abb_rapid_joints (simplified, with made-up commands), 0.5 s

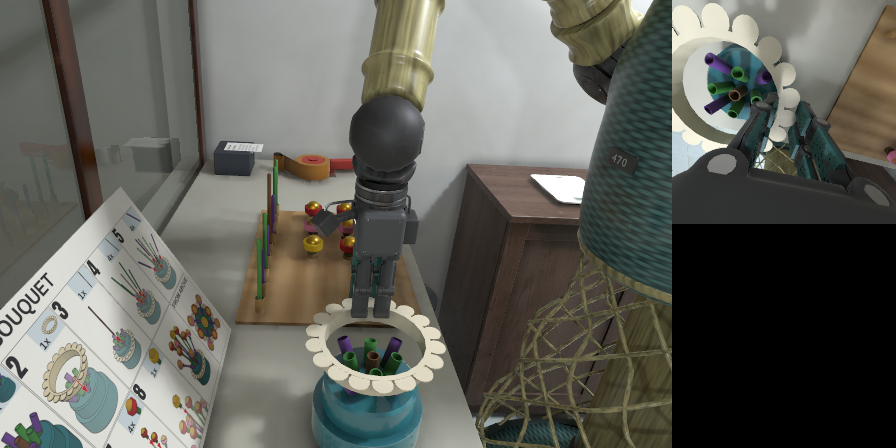R joints 131 -3 37 109 -45 -37 75, 616 101 946, -1 -1 -100, -13 -99 1, 24. Torso joints 677. Base. Camera 778 610 1324, -18 -87 -45, -98 17 6
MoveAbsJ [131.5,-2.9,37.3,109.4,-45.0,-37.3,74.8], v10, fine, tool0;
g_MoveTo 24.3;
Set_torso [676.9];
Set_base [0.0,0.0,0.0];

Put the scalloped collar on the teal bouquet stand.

MoveAbsJ [128.9,-4.9,35.2,108.9,-46.3,-34.2,75.9], v80, fine, tool0;
g_MoveTo 9.8;
